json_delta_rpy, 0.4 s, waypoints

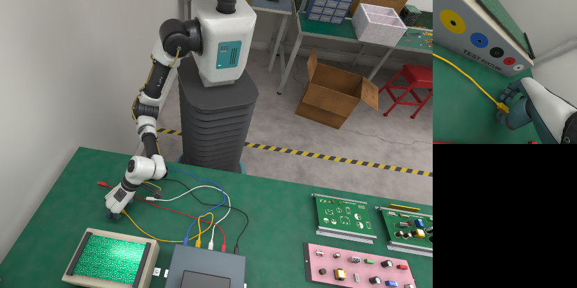R 389 -488 16, -14 -17 -98, 61 -79 5, 25, tips 15 27 124, 24 67 125, 6 67 126, -10 40 66, -22 39 59. Base. Camera 791 -306 870, -57 24 -78, 29 95 8

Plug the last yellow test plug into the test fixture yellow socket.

{"arm": {"position": {"x": 0.7, "y": 0.1, "z": -0.7}, "rotation": {"roll": -0.6, "pitch": -0.1, "yaw": -0.5}, "grip": 0.00, "thumb": {"thumb_x": 5.0, "thumb_y": 42.1, "thumb_z": -17.8}, "index": {"index_x": -2.9, "index_y": -24.0, "index_z": -7.8}, "middle": {"middle_x": -1.0, "middle_y": -24.7, "middle_z": -10.0}, "ring": {"ring_x": 0.0, "ring_y": 0.0, "ring_z": -3.0}, "little": {"little_x": 1.0, "little_y": 0.0, "little_z": -3.0}}, "base": {"forward": -0.1, "left": -0.1, "turn_left": 0.0}}
